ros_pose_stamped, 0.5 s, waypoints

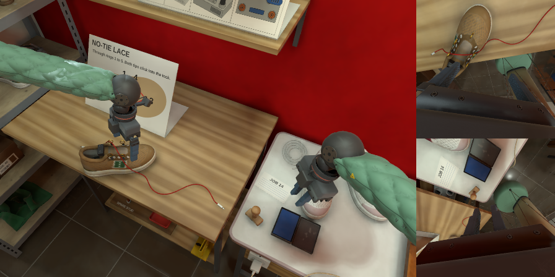R 570 -431 196, -11 24 -97, -90 -44 0, 24. L 630 111 184, -19 14 -97, -63 -77 1, 110. Base. Camera 151 -287 928, 60 16 -79, 24 -97 -1
right_pose: {position: {x: 0.5696, y: -0.4308, z: 0.1964}, orientation: {x: -0.842, y: 0.523, z: 0.111, w: 0.071}}
right_gripper: {position: 0.0245}
left_pose: {position: {x: 0.6302, y: 0.1112, z: 0.1838}, orientation: {x: -0.935, y: 0.335, z: 0.114, w: 0.036}}
left_gripper: {position: 0.1100}
base: {forward: 0.0000, left: 0.0000, turn_left: 0.000}

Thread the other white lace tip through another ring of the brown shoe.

right_pose: {position: {x: 0.5696, y: -0.4307, z: 0.1963}, orientation: {x: -0.842, y: 0.523, z: 0.111, w: 0.071}}
left_pose: {position: {x: 0.6454, y: 0.2181, z: 0.1524}, orientation: {x: -0.833, y: 0.531, z: 0.130, w: 0.084}}
